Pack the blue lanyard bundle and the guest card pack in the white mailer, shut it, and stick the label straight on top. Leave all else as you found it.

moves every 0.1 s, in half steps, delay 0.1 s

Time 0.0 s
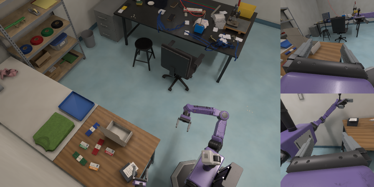C557 R582907407462509408407494537094e684913442 L488889323511509599592538487094e535934226

hold
R500498500 L500498500
R500494500e500494500 L500494500e500494500
R500486500e500486500 L500486500e500486500
R500478500e500478500 L500478500e500478500
R500470500e500470500 L500470500e500470500
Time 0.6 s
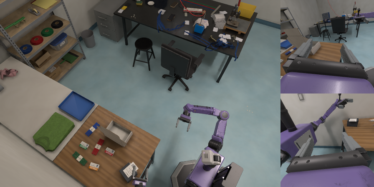C557 R582905407462509408407494537094e684912442 L488888323511509599591538487094e535933226

R500464500e500462500 L500464500e500462500
R500456500e500456500 L500456500e500456500
R500450500e500452500 L500450500e500452500
R500444500e500450500 L500444500e499448502
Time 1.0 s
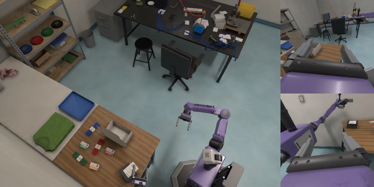C557 R582898407462509408407494537094e684905442 L488880323511509599591538487094e535927227

R500440500e500448500 L500440500e498446503
R500446500e500450500 L500446500e499448502
R500448500e500450500 L501448498e500450500
R500452500e500450500 L500452500e501452498
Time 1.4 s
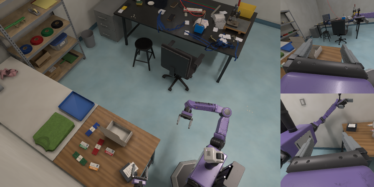C557 R582887407462509408407494537094e684896442 L488870323511509599591538487094e535917227

R500448500e501450498 L500448500e500450500
R503452499e501452498 L502452501e500452500
R502456501e500454500 L502454501e501454498
R500454500e500454500 L500454500e501454498
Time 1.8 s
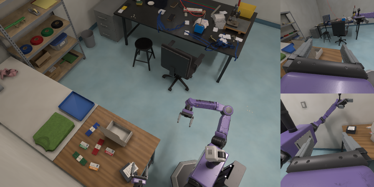C557 R582878407462509408407494537094e684887442 L488861323511509599591538487094e535908227

R500454500e500452500 L500454500e500454500
R500454500e500454500 L500454500e500454500
R500452500e500454500 L501452498e500454500
R500450500e500454500 L500452500e500452500
